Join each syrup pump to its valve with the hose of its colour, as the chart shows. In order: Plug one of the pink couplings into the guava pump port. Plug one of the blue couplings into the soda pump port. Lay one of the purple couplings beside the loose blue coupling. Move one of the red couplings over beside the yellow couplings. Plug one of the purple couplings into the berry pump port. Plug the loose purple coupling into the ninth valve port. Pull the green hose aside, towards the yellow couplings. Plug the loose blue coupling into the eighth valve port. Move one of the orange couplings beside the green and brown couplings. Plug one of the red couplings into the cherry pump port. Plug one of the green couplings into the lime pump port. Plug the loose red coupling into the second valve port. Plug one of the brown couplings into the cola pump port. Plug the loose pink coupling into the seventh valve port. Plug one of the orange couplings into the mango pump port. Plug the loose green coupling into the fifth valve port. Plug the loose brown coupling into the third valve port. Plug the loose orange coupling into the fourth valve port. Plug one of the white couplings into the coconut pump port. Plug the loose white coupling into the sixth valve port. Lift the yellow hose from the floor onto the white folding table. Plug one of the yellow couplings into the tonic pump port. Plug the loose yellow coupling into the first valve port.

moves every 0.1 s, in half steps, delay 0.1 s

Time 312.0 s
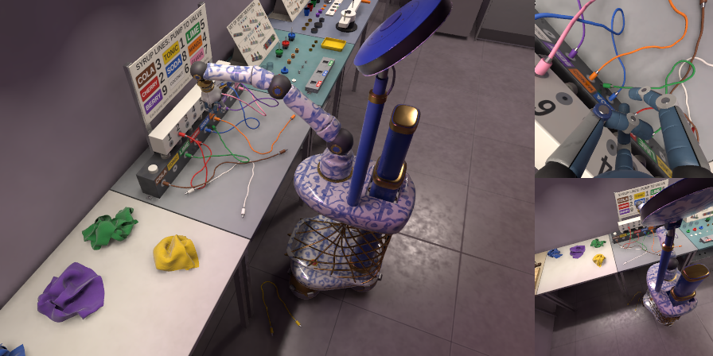C548 R445783606520596519475524406026t500529603i515508647m485509647e511733577

R513522495490594510500
R507524496495594509500
R504526496499592510500
R500526494502592507500
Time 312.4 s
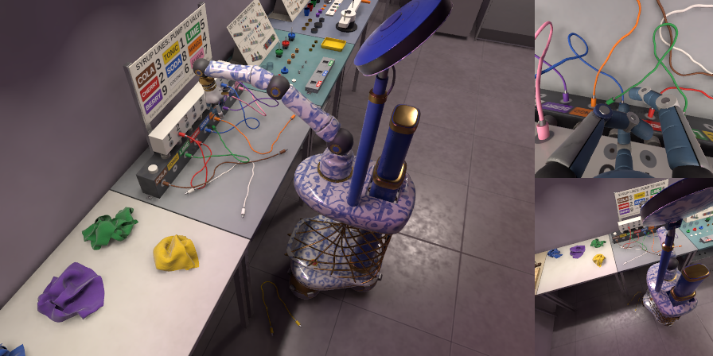C548 R446789605520598501420517442026t500529603i515508647m485509647e511735580

R498524496503592506500
R497526494506592503500
R498524493506590500500
R497524492506590497500
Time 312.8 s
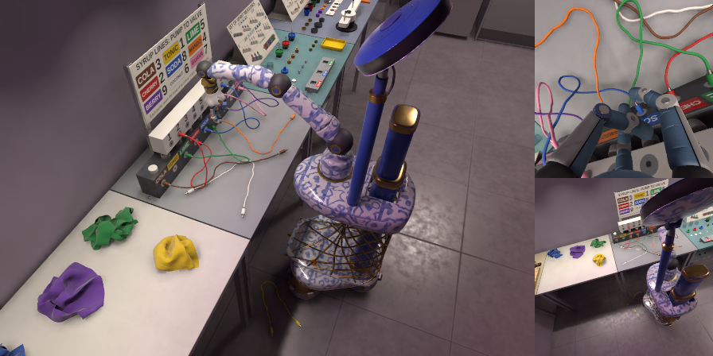C548 R446793603516598493401516496026t500529603i515508647m485509647e512734581

R493524493505592494500
R490526493503590491500
R488526495500586492500
R489530498497574492500
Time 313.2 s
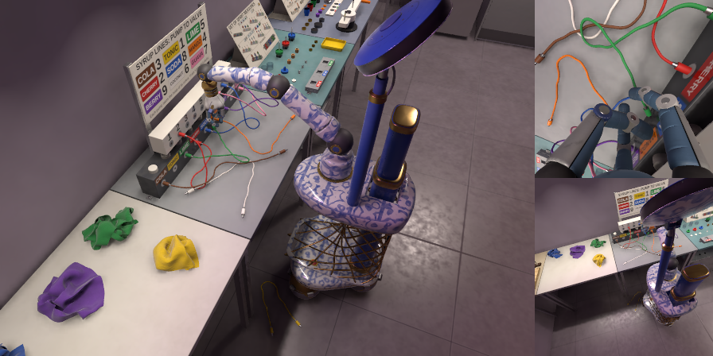C548 R444799602514598484426521563026t500529603i515508647m485509647e510737581

R490534496497562492500
R493536496497546494500
R496538496497532497500
R498536496499518499500
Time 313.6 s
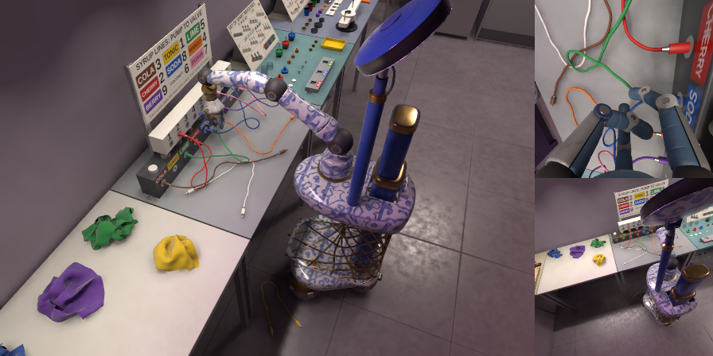C548 R442806601512597478452525584026t500529603i515508647m485509647e509739582

R501530496
R503522494
R503514497
R501506499
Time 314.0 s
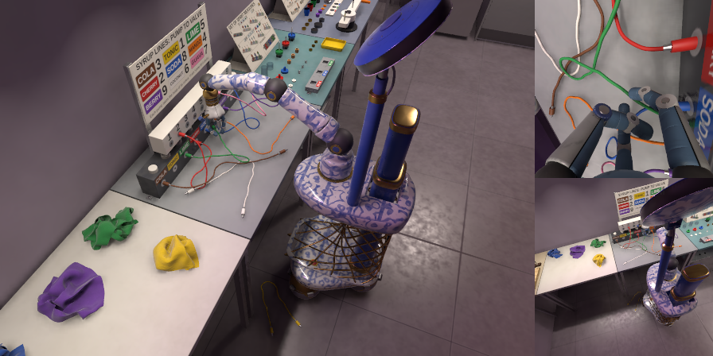C548 R442812600512597477456526586026t500529603i515508647m485509647e509740582

hold
hold
hold
R501502496500502500500
R505504491
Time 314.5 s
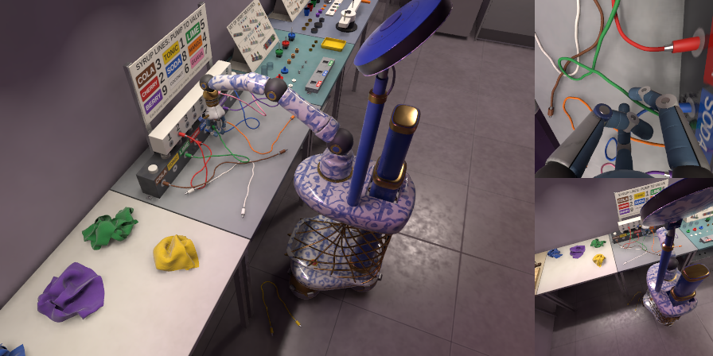C548 R442813600512597477456526586026t500529603i515508647m485509647e509740582

R508506486500504500500
R509510484500506500500
R507514487
R504514493
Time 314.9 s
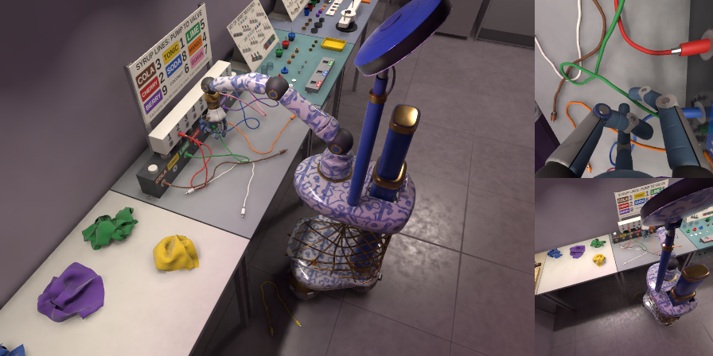C548 R444815597511597477459526587026t500529603i515508647m485509647e510737581

R503514497
R501514499
R500510500
R500506500
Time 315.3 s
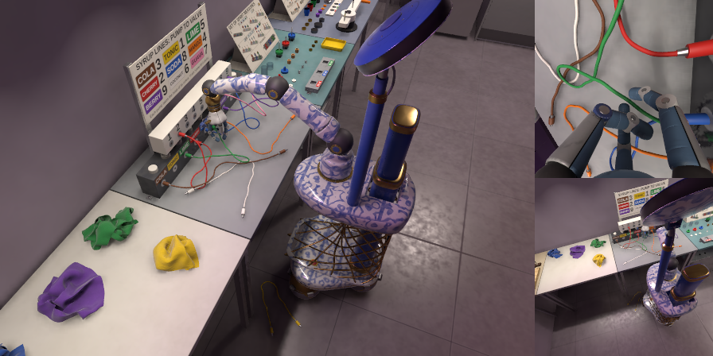C548 R444818596511597476459526588026t500529603i515508647m485509647e510737580

hold
hold
R500500500
hold
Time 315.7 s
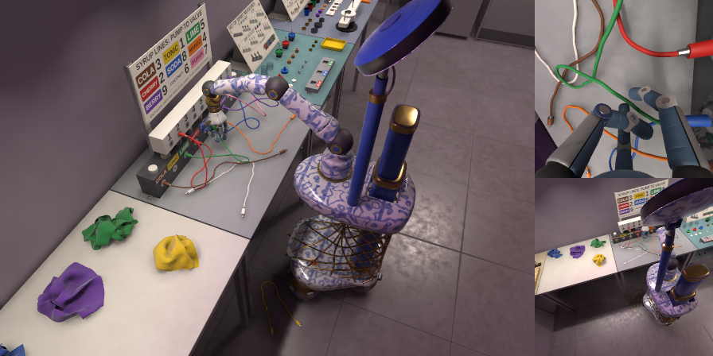C548 R444818596511597477459526588026t500529603i515508647m485509647e510737580

Ri491495499m508495500
Ri485492492m514491493
Ri485491491m515491492
Rm512493492
hold
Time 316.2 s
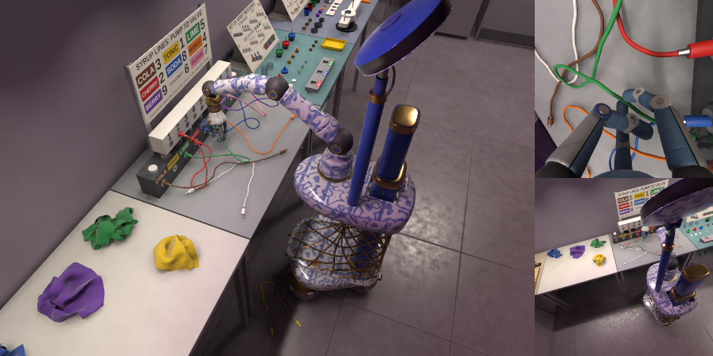C548 R444818596511597477459526588015t500529603i509501644m491502644e510737580

hold
Rt500500499i489499495
Rt500499498
hold
hold
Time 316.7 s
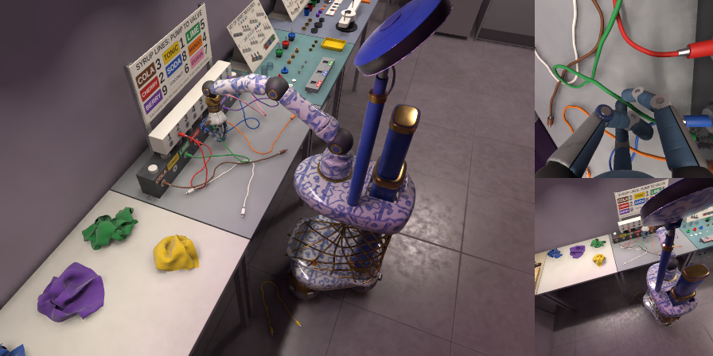C548 R444818596511597477459526588015t500528601i509500644m491501644e510737580

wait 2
R503494497t500501501
R504488493t500501502
R508478488
R509472484
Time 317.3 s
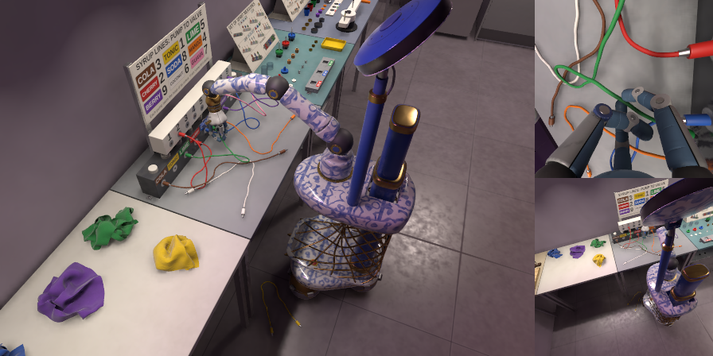C548 R445817595511597477459526588015t500528602i509500644m491501644e510736580

R515464478t500499498e522470494
R522464471500496500500
R531470463500488500500
R541480456499482499500
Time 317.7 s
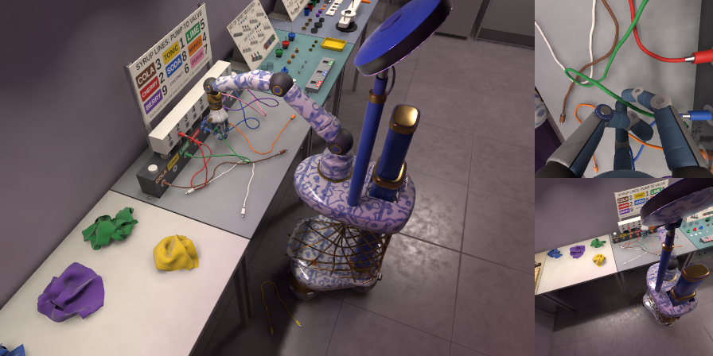C548 R448810591511597477458526587015t500528601i509500644m491501644e515730578

R552490447499476499500
R560498444499470499500
R564502440500466500500t500501502
R563504441500464500500
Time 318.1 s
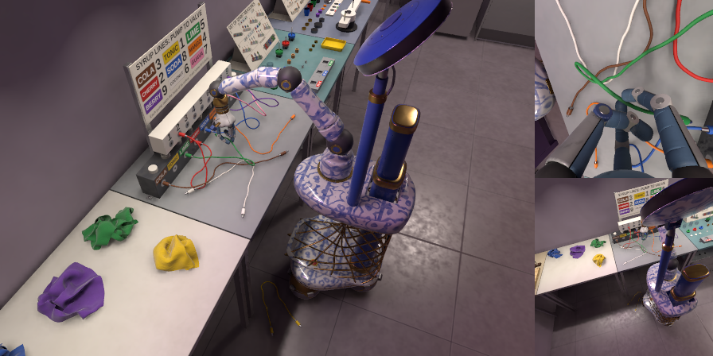C548 R458808580515597479444526579015t500528600i509500644m491501644e522720572

R557508439500456497500
R547514440500448497500
R536520441499438499500t500500498
R526524442500430500500t500499498
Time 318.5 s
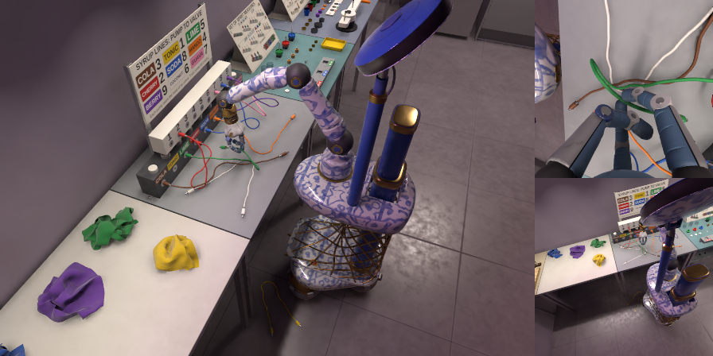C548 R471811566521597486419525553015t500528602i509500644m491500644e530713565

R518528446500424500500
R511530447500422500500
R508532453499430499500
R506534459500440500500t500500501
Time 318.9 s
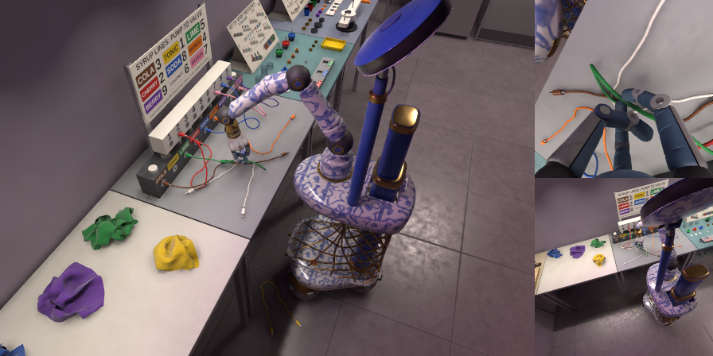C548 R474817555525597499403525503015t500528600i509500644m491500644e527714561

R502536469500456500500
R498538476500468500500t500501502
R498536485500478500500
R497530489500484500500
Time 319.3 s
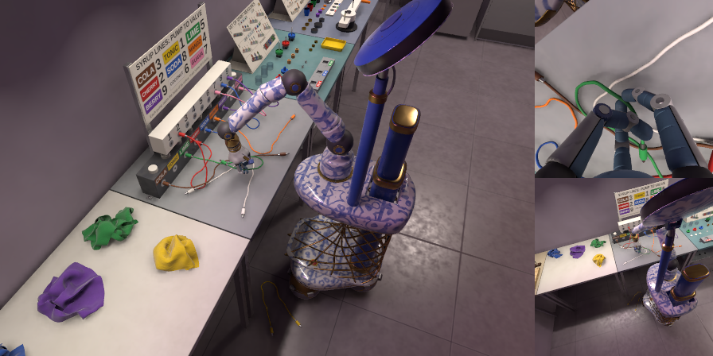C548 R475824550525597506406526476015t500528602i509500644m491500644e524716559

R497520492500488500500t500500498
R498514493
R500506497500498500500
hold
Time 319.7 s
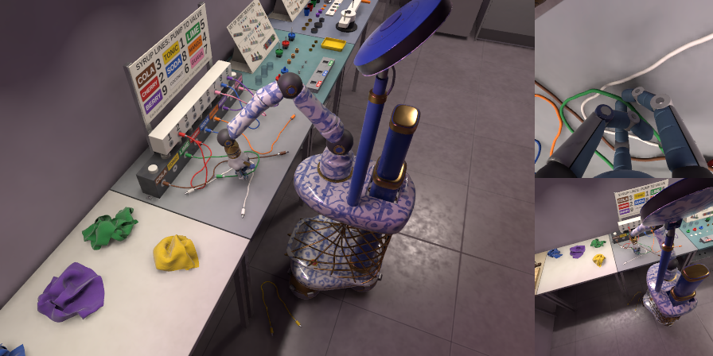C548 R474829547525597508409526468015t500528601i509500644m491500644e521719558

hold
Rt500500501
hold
Rt500500502
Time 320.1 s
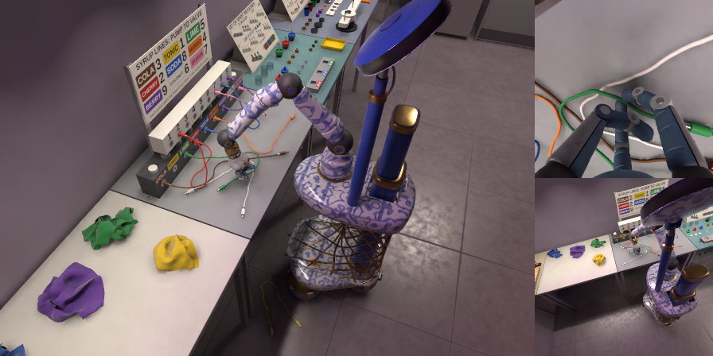C548 R474829548525596508409526467015t500528601i509500644m491500644e521719558

Ri506509503m494508503
hold
Rt500500498
Ri503503501m497503501
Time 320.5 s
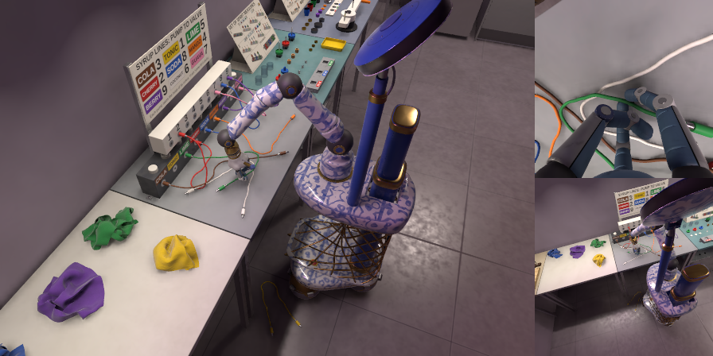C548 R474829548525596508409526468021t500528603i512506646m488506646e521719558

hold
hold
hold
Rt500500501
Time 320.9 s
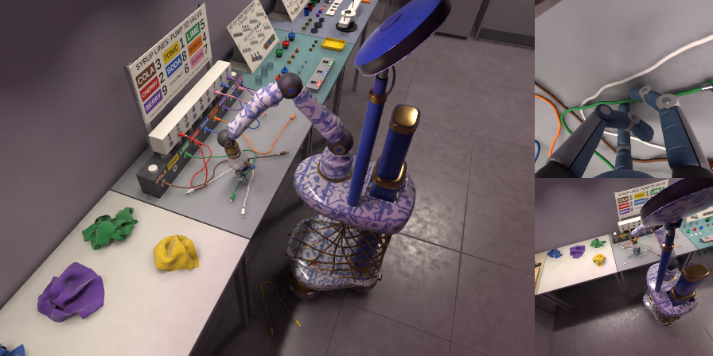C548 R474829548525596508409526468026t500528600i515509647m485509647e521719558

hold
Rt500500502
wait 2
R500492500
R500482500
R500468500500502500500
R500458497500508500500
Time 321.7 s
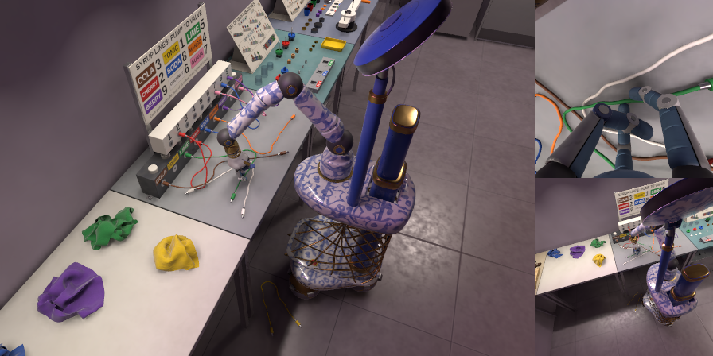C548 R474827548525597508409526468026t500529603i515509647m485509647e522718558

R498450493501520499500
R497450492501532496500
R492458488501548493500
R491468483501562490500
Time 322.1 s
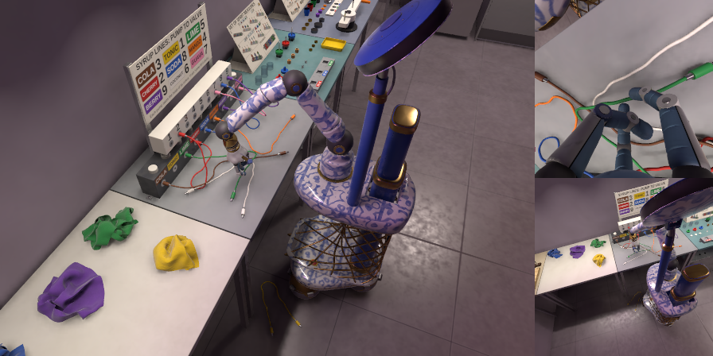C548 R474818546527596506406527480026t500528603i515509647m485509647e525715558

R489480479498574487500
R489488476495580487500
R489496479495584487500
R489498479494584489500
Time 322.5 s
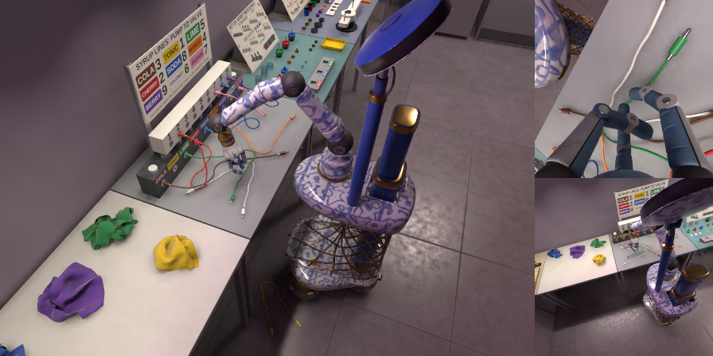C548 R472812542533594489410535528026t500528603i515509647m485509647e523717558

R488500481493584490500
R488500481490584490500
R488502481487584493500
R489502482487586496500
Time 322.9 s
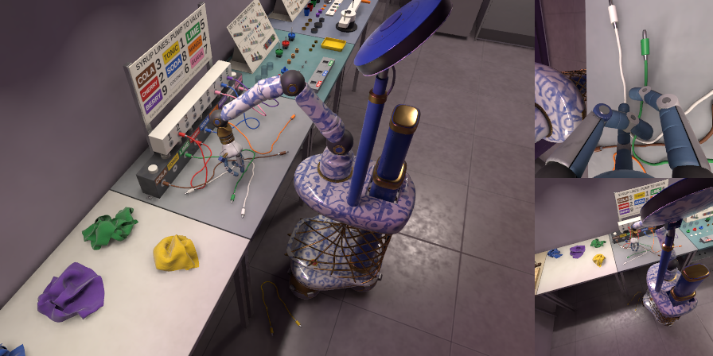C548 R469812536525589463451545575026t500529603i515509647m485509647e525716561

R492506482489584498500
R492512482487578499500
R494520483489568500500
R494526486493556502500
